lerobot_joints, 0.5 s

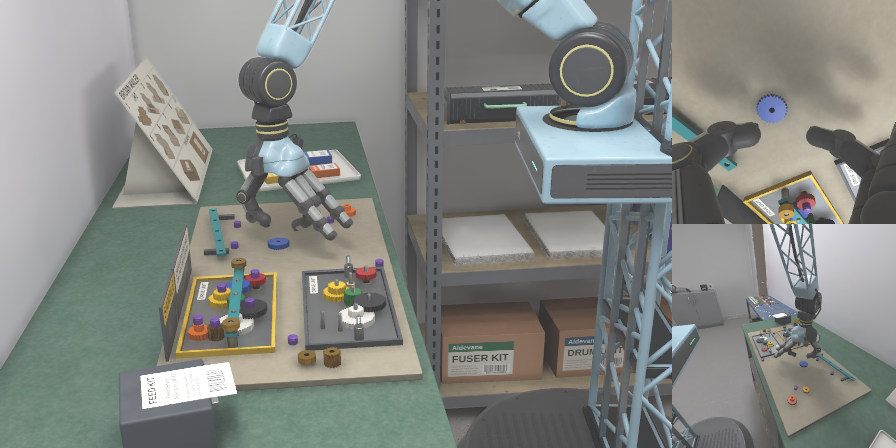R joints 20 41 34 115 -35 36 -119, 633 79 59, -4 2 -100, -91 40 4, 48, tips 0 -37 158, 30 124 157, 0 34 161, -30 123 159. Torso joints 521. Base. Camera 407 1512 639, 8 -92 -37, -100 -7 -3
{"j1.pos": 19.7, "j2.pos": 41.3, "j3.pos": 33.7, "j4.pos": 115.3, "j5.pos": -35.5, "j6.pos": 35.9, "j7.pos": -118.7, "grip.pos": 32, "thumb_x.pos": 0.0, "thumb_y.pos": -37.0, "thumb_z.pos": 158.2, "index_x.pos": 30.3, "index_y.pos": 124.5, "index_z.pos": 157.3, "middle_x.pos": 0.0, "middle_y.pos": 34.4, "middle_z.pos": 160.6, "ring_x.pos": -30.3, "ring_y.pos": 122.8, "ring_z.pos": 158.8, "t1.pos": 521.4, "forward.pos": 0.0, "left.pos": 0.0, "turn_left.pos": 0.0}

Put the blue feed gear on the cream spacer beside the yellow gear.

{"j1.pos": 20.3, "j2.pos": 42.0, "j3.pos": 32.9, "j4.pos": 114.3, "j5.pos": -35.6, "j6.pos": 35.7, "j7.pos": -118.7, "grip.pos": 32, "thumb_x.pos": 0.0, "thumb_y.pos": -37.1, "thumb_z.pos": 158.1, "index_x.pos": 30.3, "index_y.pos": 123.9, "index_z.pos": 157.6, "middle_x.pos": 0.0, "middle_y.pos": 35.0, "middle_z.pos": 160.5, "ring_x.pos": -30.3, "ring_y.pos": 125.3, "ring_z.pos": 156.4, "t1.pos": 521.5, "forward.pos": 0.1, "left.pos": 0.0, "turn_left.pos": 0.0}
